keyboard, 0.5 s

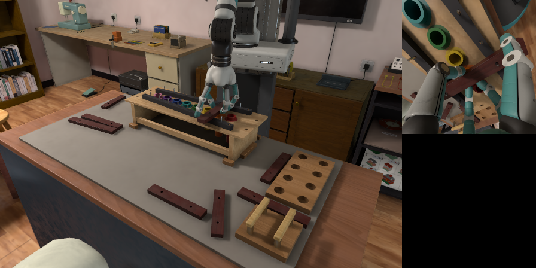R 63 419 912, -1 100 0, 82 1 -57, 34, tips 0 -25 146, 90 -29 145, 14 20 146, -14 20 146, -90 -29 145. Base. Camera 571, 0 50 87, 100 0 0

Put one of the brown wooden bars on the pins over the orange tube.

> a4 r15 w2 z8 thumb 0 -4 0 index 3 -1 -1 middle 2 4 -1 ring -4 4 -1 little -3 -1 -1
